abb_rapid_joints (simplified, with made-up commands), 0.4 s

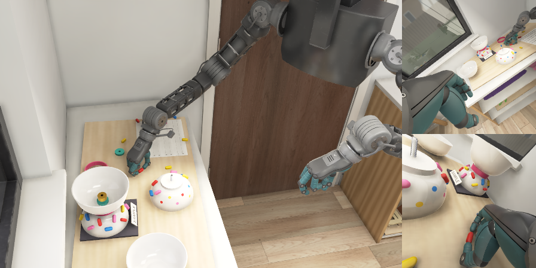R joints 11 29 -7 76 32 -47 -3, 581 -402 8, 2 0 -100, 100 3 2, 15, tips 17 25 106, 17 68 107, 6 43 74, -10 40 66. L joints 32 51 -22 115 66 -79 -2, 518 241 313, 0 0 -100, -77 64 0, 40, tips 15 -19 125, 23 -74 125, 6 -74 125, -10 -40 66. Torso joints 458. Base. Camera 1408 492 1183, -62 -46 -63, -62 78 4
T_ROB_R: MoveAbsJ [11.0,28.9,-7.4,75.9,31.7,-46.9,-3.0], v10, fine, tool0;
T_ROB_R: g_MoveTo 15.4;
T_ROB_R: Set_thumb [16.5,25.3,106.0];
T_ROB_R: Set_index [17.1,68.1,107.3];
T_ROB_R: Set_middle [6.3,43.5,74.5];
T_ROB_R: Set_ring [-10.0,40.1,66.2];
T_ROB_L: MoveAbsJ [31.7,51.3,-22.4,115.2,66.4,-78.9,-2.3], v10, fine, tool0;
T_ROB_L: g_MoveTo 40.1;
T_ROB_L: Set_thumb [14.7,-19.2,124.6];
T_ROB_L: Set_index [23.3,-74.1,125.4];
T_ROB_L: Set_middle [6.1,-74.5,124.8];
T_ROB_L: Set_ring [-10.2,-40.3,66.2];
Set_torso [458.2];
Set_base [0.0,0.0,0.0];

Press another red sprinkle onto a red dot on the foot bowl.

T_ROB_R: MoveAbsJ [10.8,29.0,-7.2,76.4,31.7,-47.1,-2.8], v10, fine, tool0;
T_ROB_R: g_MoveTo 10.6;
T_ROB_R: Set_thumb [17.2,26.9,106.1];
T_ROB_R: Set_index [18.1,63.6,107.3];
T_ROB_R: Set_middle [6.3,43.5,74.6];
T_ROB_R: Set_ring [-10.0,40.2,66.2];
T_ROB_L: g_MoveTo 39.8;
T_ROB_L: Set_thumb [14.7,-19.5,123.9];
T_ROB_L: Set_index [23.3,-74.3,125.5];
T_ROB_L: Set_middle [6.0,-74.7,124.9];
T_ROB_L: Set_ring [-10.3,-40.3,65.7];
Set_base [0.0,0.1,0.0];
